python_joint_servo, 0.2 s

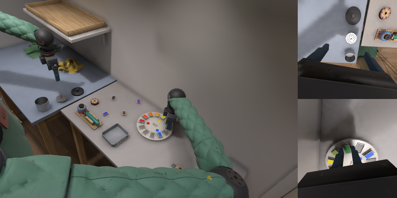R joints 69 30 -91 89 -108 79 -68, 795 -61 41, -1 0 -100, -77 -64 0, 24. L joints 73 101 -96 139 -106 73 -139, 398 502 184, 0 0 -100, 0 -100 0, 110. Torso joints 787. Camera 209 -487 853, 51 54 -67, 78 -61 10
right.servo_j([1.207, 0.516, -1.586, 1.560, -1.890, 1.372, -1.188])
right.gripper.move(0.024)
left.servo_j([1.276, 1.759, -1.677, 2.432, -1.849, 1.272, -2.428])
left.gripper.move(0.110)
torso.move(0.787)

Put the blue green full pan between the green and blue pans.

right.servo_j([1.225, 0.547, -1.574, 1.586, -1.871, 1.391, -1.186])
right.gripper.move(0.043)
